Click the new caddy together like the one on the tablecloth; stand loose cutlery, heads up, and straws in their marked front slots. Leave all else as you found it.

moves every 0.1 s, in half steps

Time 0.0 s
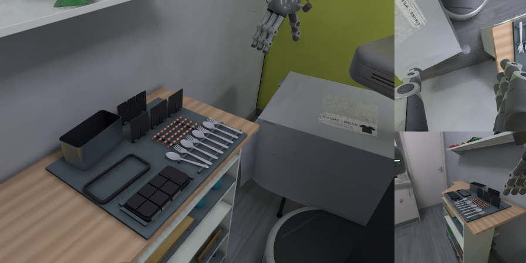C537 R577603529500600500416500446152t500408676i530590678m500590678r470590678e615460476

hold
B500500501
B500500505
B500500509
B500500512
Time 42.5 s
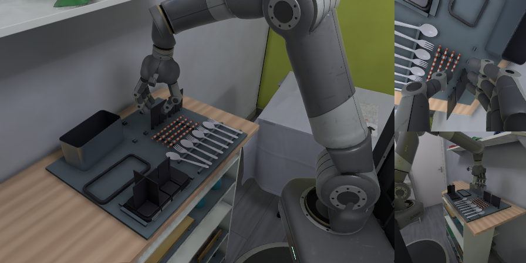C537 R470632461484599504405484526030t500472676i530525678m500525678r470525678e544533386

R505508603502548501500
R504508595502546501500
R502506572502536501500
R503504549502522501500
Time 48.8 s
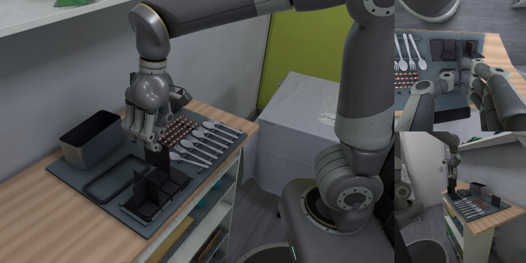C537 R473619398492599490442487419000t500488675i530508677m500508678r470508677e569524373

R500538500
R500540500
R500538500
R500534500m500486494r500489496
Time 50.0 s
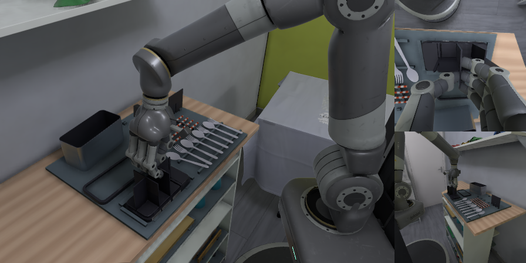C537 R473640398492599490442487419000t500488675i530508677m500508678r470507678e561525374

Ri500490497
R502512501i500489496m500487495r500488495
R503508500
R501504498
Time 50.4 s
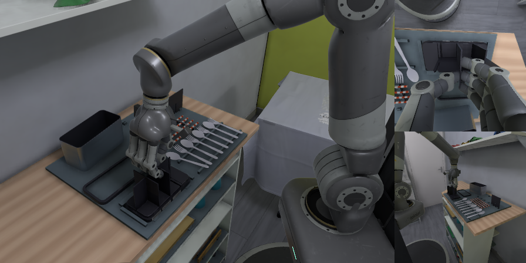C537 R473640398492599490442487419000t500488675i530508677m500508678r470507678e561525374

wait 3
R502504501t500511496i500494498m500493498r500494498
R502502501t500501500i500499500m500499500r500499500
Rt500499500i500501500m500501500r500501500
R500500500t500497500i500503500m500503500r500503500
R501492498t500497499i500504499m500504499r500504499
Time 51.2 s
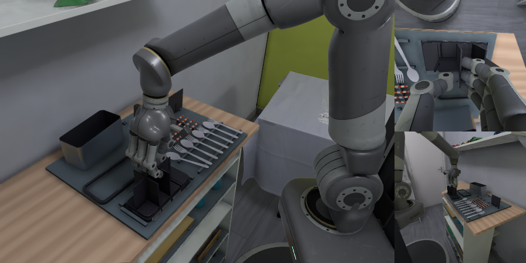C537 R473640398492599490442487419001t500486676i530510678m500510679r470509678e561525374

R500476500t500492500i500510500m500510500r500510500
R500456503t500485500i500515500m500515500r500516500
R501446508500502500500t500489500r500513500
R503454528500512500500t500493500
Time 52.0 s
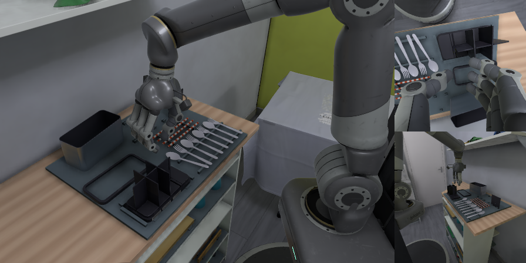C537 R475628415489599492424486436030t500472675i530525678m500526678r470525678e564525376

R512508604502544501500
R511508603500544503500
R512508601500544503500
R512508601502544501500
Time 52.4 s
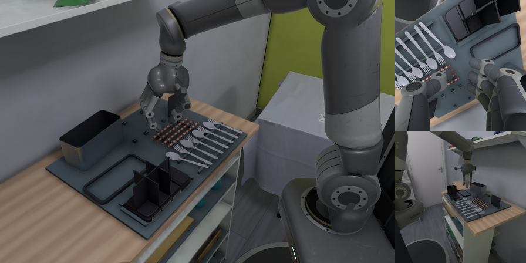C537 R478630438485599496407485466030t500472675i530526678m500526678r470525678e558527380

R512508601502544501500e459514521
R512508601500544503500
R512508601500544503500
R512508604500546503500
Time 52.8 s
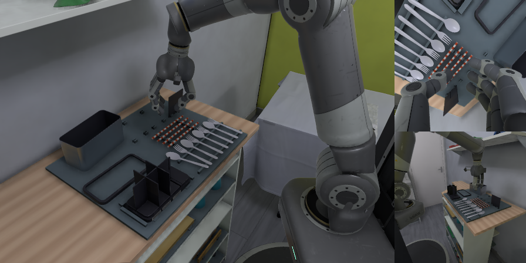C537 R481631461484599501401484499030t500472675i530526678m500526678r470525678e549531387

R512508604502544501500
R511508603502544501500
R512506601500544503500
R510506600500544503500
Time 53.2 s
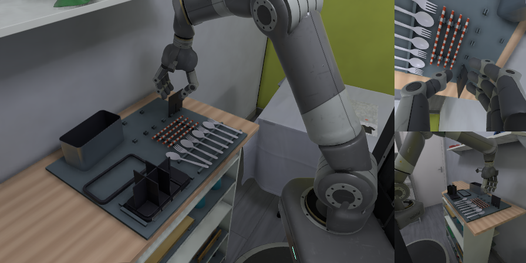C537 R483633484484599506407483533030t500472675i530526678m500526678r470525678e539538397

R510508594503542503500
R508506572502530501500
R506502549502520501500
R504502524502510501500
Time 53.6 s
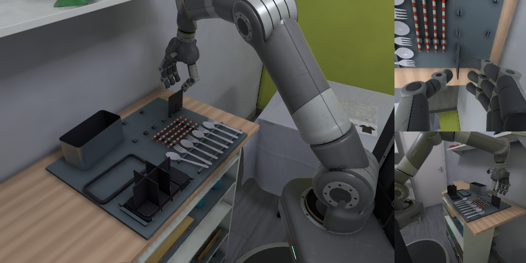C537 R485634501485598509418483555030t500472675i530526678m500526678r470525678e533545406

hold
hold
hold
hold
hold
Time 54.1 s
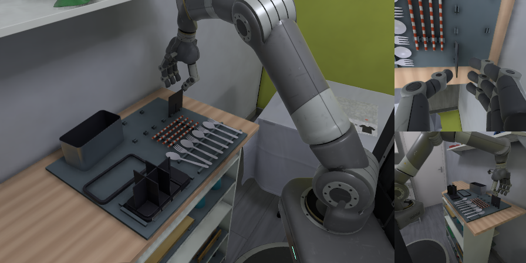C537 R485634502485598510419482556030t500472675i530526678m500526678r470525678e533545406

R498506499t500504500i500496500m500494499r500496500
R498516499500502500500
R498530496i500496500r500495500
R499536494502500501500t500504500i500496500m500495500r500495500
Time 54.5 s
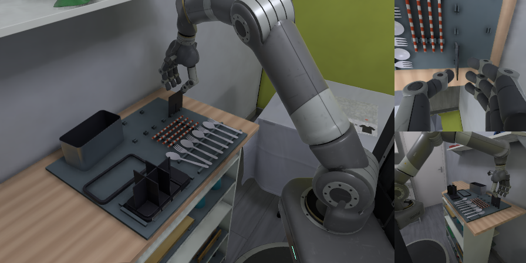C537 R485638501485598510420482557022t500475675i530522678m500521678r470522678e532546406

R499530494t500504500i500496500r500495500
R498518496t500504500i500496500m500496500r500495500
R498510499t500504500i500496500m500496500r500495500
Rt500504500i500496500m500496500r500495500
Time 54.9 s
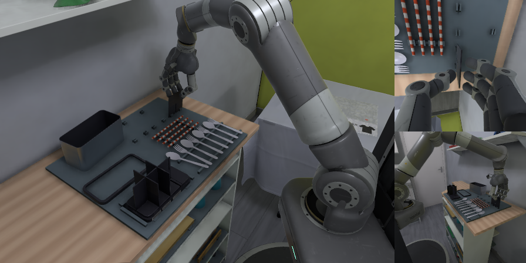C537 R485643500485598511420481556014t500480675i530518678m500516678r470516678e532546406

Rt500504500i500496500m500496500r500495500
Rt500504500i500496500m500496500r500495500
Rt500504500i500496500m500495500r500495500
Rt500504500i500496500r500495500
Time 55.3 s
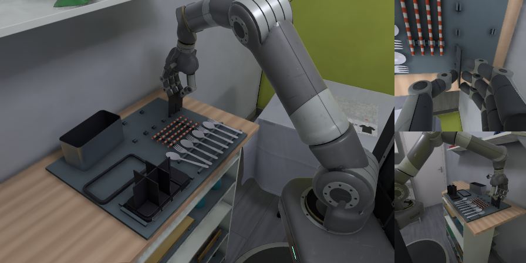C537 R485643501485598511420481556005t500484675i530513678m500512678r470510678e532546406

Rt500504500i500496500m500495500
Rt500504500i500495500
R501494498t500499500r500500499
R501490498t500507497i500497499m500497498r500495498
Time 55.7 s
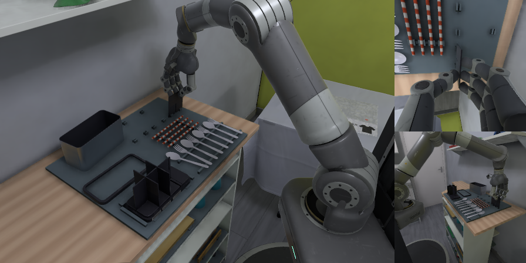C537 R485643500485598511419481556000t500486676i530509678m500509678r470508678e532546406

R501482498t500515492i500494496m500492496r500491496
R501478498t500522489i500491495m500489495r500488495
R501480498
R500488500e497502495
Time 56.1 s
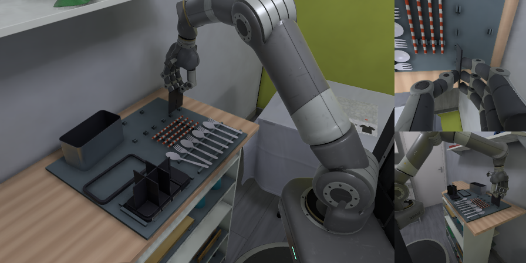C537 R485638500485598511420481556000t500488675i530508677m500508677r470507677e533545405

hold
R500498500
hold
hold
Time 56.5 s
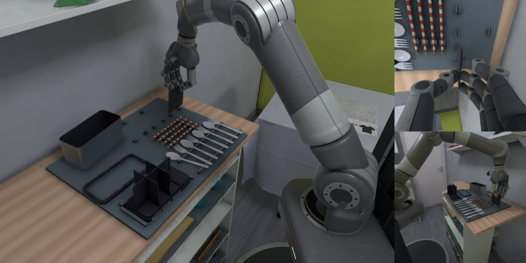C537 R485638500485598511420481556000t500488675i530508677m500508677r470507677e532545404

R505492491503494503500
R511480481508484506500
R518462466512472510500
R523452454515462513500
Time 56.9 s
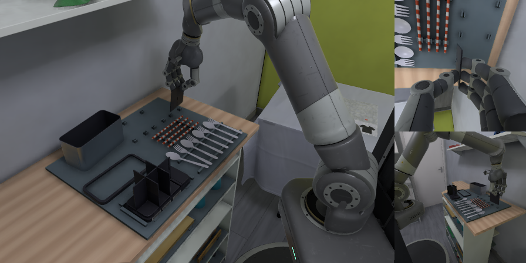C537 R487633496479597514414475545000t500488675i530508677m500508677r470507677e539539399

R522450445517458514500
R519452440517458511500
R510456432512460505500
R502460423505464497500
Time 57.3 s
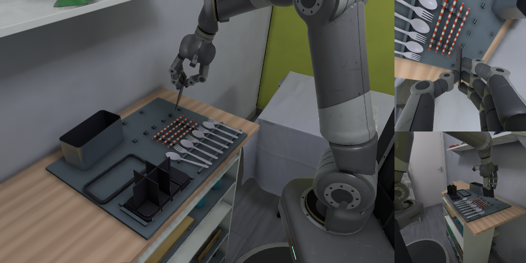C537 R491622483466592517408464512000t500489674i530508677m500509678r470506677e558528388

R492464415501466493500m500488494
R488468409499466489500
R486470408500468487500
R485472406500468487500
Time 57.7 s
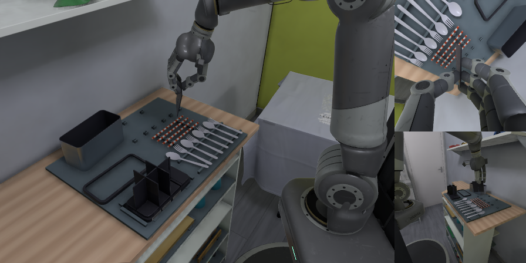C537 R489615463468594510406470487000t500489674i530508677m500509678r470506677e569524380

R483472405499468489500
R483476405497466487500
R483484405499462486500
R483490405497460487500
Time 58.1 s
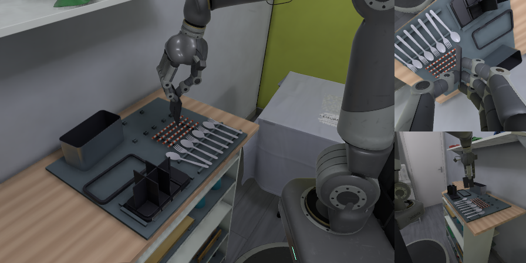C537 R485610442475597503411478461000t500489674i530508677m500509678r470506677e575523376

R481496404496456486500
R481500404496452486500
R480506405495452488500
R482510409496454489500
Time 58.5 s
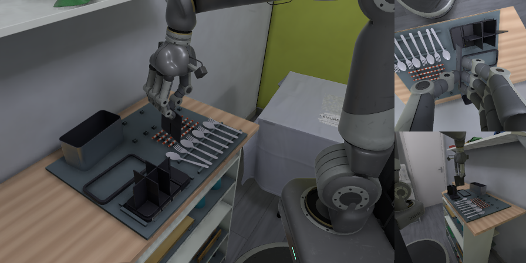C537 R482610420485599494428485432000t500489674i530508677m500509678r470506677e575523374

R486516426498462490500t500518491m500487494
R489520444496472492500
R494518469497486495500
R496514489498496499500
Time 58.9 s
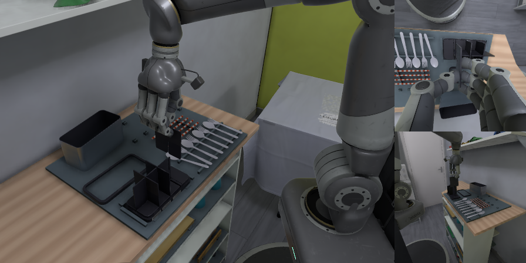C537 R480614407493599490444488418000t500489674i530508677m500509678r470506677e572523374

R500508497
hold
hold
hold
R500500503
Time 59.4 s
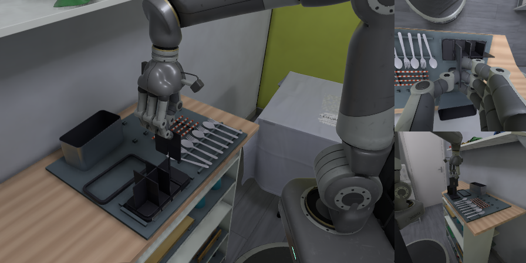C537 R479615407493599490444487418000t500489674i530508677m500509678r470506677e572524374

R500502503498502499500
R500504503496504499500
R499508504496506499500
R499512504m500486493
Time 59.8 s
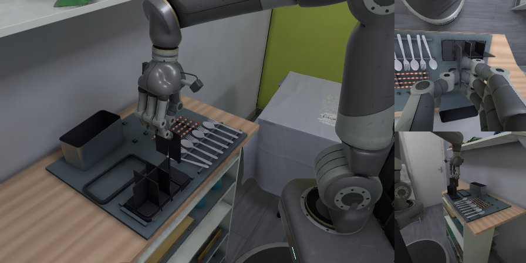C537 R480616408493599488442486420000t500489674i530508677m500509678r470506677e571524374

R500516503498502499500
R502526501500502500500
R500534500
R500540500
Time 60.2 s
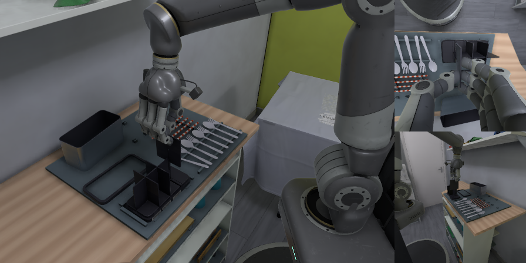C537 R480622408493599487440486421000t500489674i530508677m500508678r470506677e569524374

R500540500
R500536500
R500532500
R500536500
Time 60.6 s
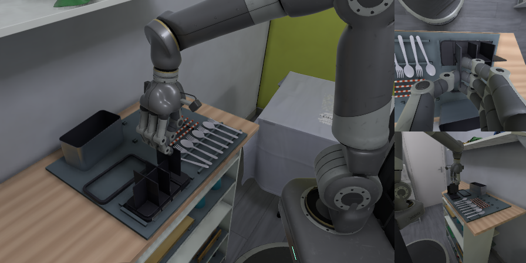C537 R479630408493599487441486421000t500489674i530508677m500508678r470506677e566524375

R500540500
R500536500
R501530498
R501524498
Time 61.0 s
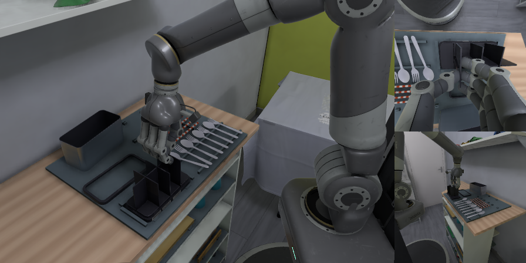C537 R479638408493599487441486421000t500489674i530508677m500508678r470506677e563525376

R502522501
R500520500
R500518500
R500516500
